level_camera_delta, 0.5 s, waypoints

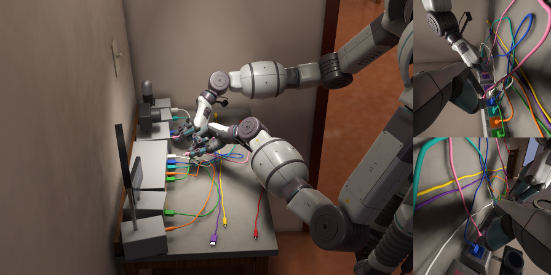R -145 1041 1518, -83 55 0, 12 18 -98, 0, tips 19 44 153, 24 71 155, 9 56 79. L -82 998 1361, -83 53 -15, 24 11 -96, 0, tips 19 -44 153, 24 -70 155, 9 -55 83. Base. Camera 1084, -2 57 82, 100 4 0

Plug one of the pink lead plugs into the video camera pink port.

R500500500500500500508t501493500i499505500m500500501 L500500500500500500500t501493498i501506498m500500500 B500500500
